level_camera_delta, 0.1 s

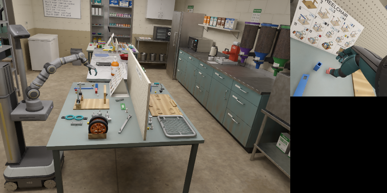R -484 648 2054, 3 99 17, 98 0 -19, 36, tips 13 16 105, 18 64 105, 4 64 105. Base. Camera 831, 3 38 92, 100 -8 0

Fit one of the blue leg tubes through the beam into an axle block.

R520550517500500500501t500499500i500499500m500500500 B500500500
